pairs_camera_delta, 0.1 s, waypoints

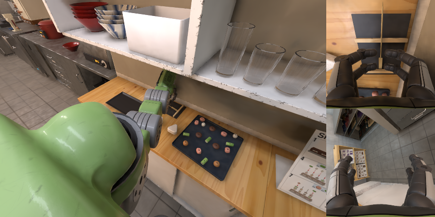R 548 701 97, 8 99 -8, -50 11 86, 126, tips 18 -74 147, 18 74 147, -18 74 147, -18 -74 147. L 42 -46 947, 0 72 69, 61 -55 57, 15, tips 18 15 130, 18 -15 131, -18 -15 131, -18 15 131. Base. Head 48 44. Camera 674, 0 -72 -69

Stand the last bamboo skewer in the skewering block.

R: position x=+0 y=+0 z=+0 rotation rx=+0.6 ry=+0.0 rz=-0.5 thumb thumb_x=+0 thumb_y=+0 thumb_z=+0 index index_x=+0 index_y=+0 index_z=+0 middle middle_x=+0 middle_y=+0 middle_z=+0 ring ring_x=+0 ring_y=+0 ring_z=+0 | L: position x=+8 y=+25 z=+16 rotation rx=-0.3 ry=+0.3 rz=-0.4 grip=-1 thumb thumb_x=+0 thumb_y=+0 thumb_z=+0 index index_x=+0 index_y=+0 index_z=+0 middle middle_x=+0 middle_y=+0 middle_z=+0 ring ring_x=+0 ring_y=+0 ring_z=+0 | base forward=+0 left=+0 turn_left=+0.0 | head pan=-0.4 tilt=+0.0
